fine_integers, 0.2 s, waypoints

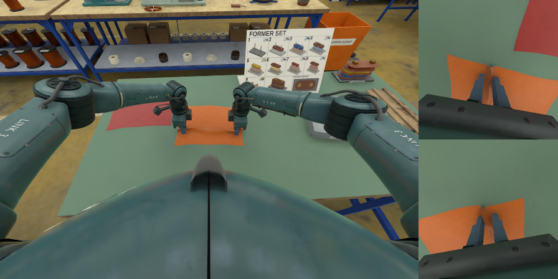R 545 -123 853, 0 -1 -100, -100 2 0, 18. L 553 115 853, 0 -1 -100, 100 -4 0, 18. Base. Head 0 55. Camera 100 0 1418, 57 0 -82, 0 -100 0
54482,-12328,85314,21911,-22446,107,1811,55278,11462,85319,22558,21773,-55,1809,0,0,0,-16,9616

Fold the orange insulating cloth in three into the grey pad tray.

54523,-12384,85012,21917,-22463,75,1643,55332,11509,85019,22546,21811,-34,1640,0,-9,1,2,9611
